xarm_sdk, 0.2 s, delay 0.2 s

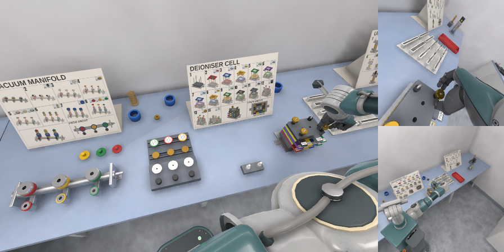R 225 -714 132, 0 -1 -100, -22 -98 1, 31, tips 15 24 124, 24 69 125, 7 70 125, -10 40 64, -22 40 57. Base. Head -27 55. Camera 115 -40 713, 51 -25 -82, -45 -89 0
arm.set_servo_cartesian([225.2, -713.6, 131.7, 179.7, 0.0, -12.6])
arm.set_gripper_position(272)
arm.move_thumb(15.2, 24.0, 124.2)
arm.move_index(23.5, 69.5, 125.0)
arm.move_middle(6.5, 70.0, 125.2)
arm.move_ring(-9.7, 40.2, 64.2)
arm.move_little(-21.6, 39.9, 57.0)
base.move(0.0, 0.0, 0.0)
head.move(-26.8, 55.0)

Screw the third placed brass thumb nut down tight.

arm.set_servo_cartesian([224.3, -714.1, 132.0, 179.6, -0.1, 29.2])
arm.set_gripper_position(269)
arm.move_thumb(15.4, 24.4, 124.3)
arm.move_index(23.5, 68.9, 124.9)
arm.move_middle(6.6, 69.7, 125.3)
arm.move_ring(-9.7, 40.0, 65.6)
arm.move_little(-21.5, 39.8, 58.3)
base.move(-0.1, 0.0, 0.0)
